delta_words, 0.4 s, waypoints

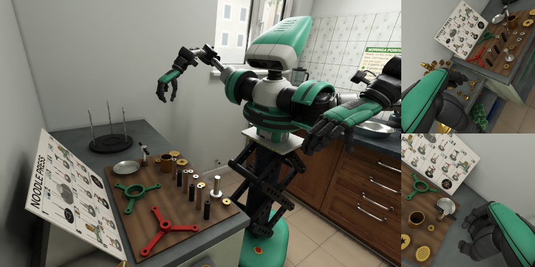R -141 228 925, 0 100 0, -85 0 -53, 22, tips 15 28 124, 24 66 125, 6 65 125, -10 41 66, -21 39 60. L 332 218 453, -1 100 0, 100 1 4, 96, tips 15 12 123, 21 -106 124, 4 -106 125, -13 -107 122, -28 -104 102. Base. Camera 539, 2 39 92, 100 -5 0

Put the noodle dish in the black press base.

R near 1 close 1t500500500i500500500m500500500r500499500l499500500 L left 1 near 1 tipaway 0 B526447630
